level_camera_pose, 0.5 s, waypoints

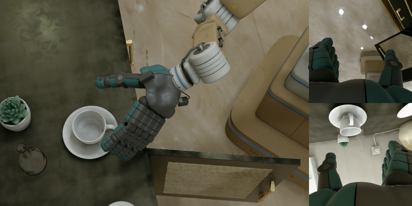R -84 1162 414, -84 46 -30, 25 -17 -95, 156, tips 0 -96 180, 43 94 184, 14 94 184, -14 94 184, -43 94 184. L 466 1329 29, 0 100 0, -83 0 56, 156, tips 0 97 180, 43 -93 183, 14 -93 183, -14 -93 183, -43 -93 183. Camera 1653, 1 93 36, 100 -1 0
R479791353416546470525483405156t500500500i500500500m500500500r500500500l500500500 L616832257500600500417500556156t500500500i500500500m500500500r500500500l500500500

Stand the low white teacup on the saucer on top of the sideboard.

done
